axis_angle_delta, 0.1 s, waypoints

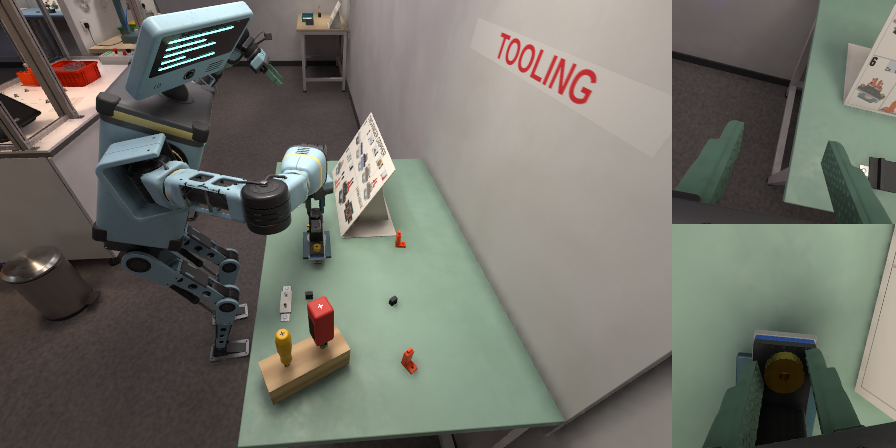R 467 -191 930, 0 0 -100, 99 17 0, 32. L 426 350 1186, 65 -10 -76, -15 -99 0, 58. Base. Camera 335 -997 1590, 18 73 -66, 97 -23 1

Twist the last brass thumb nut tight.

right position: 0.0 0.0 0.0; rotation: 0.00 0.00 1.00 49.3
left position: 0.1 -0.1 -0.1; rotation: -0.07 -0.46 -0.88 0.2
base: 0.0 0.0 0.0
